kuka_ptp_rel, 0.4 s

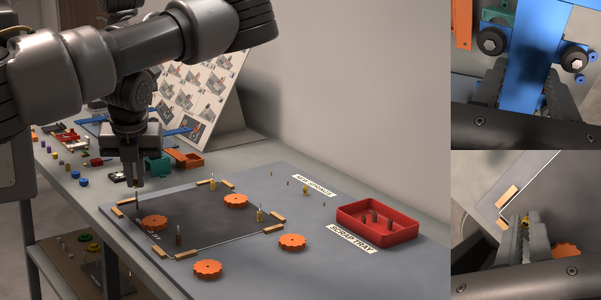R joints 100 -5 -103 124 -65 -15 152, 344 64 939, 12 27 -95, 91 -41 0, 9. L joints 118 40 -124 134 -65 6 96, 402 277 975, 0 0 -100, -99 -13 0, 44. Torso joints 739. Camera 15 -1104 1456, 38 86 -36, 91 -41 -1

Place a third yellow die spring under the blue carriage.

R: PTP_REL {A1 -1.35, A2 -0.19, A3 -1.02, A4 -0.57, A5 0.23, A6 -1.36, A7 -0.75}
R: GRIP(5.2)
L: GRIP(33.6)
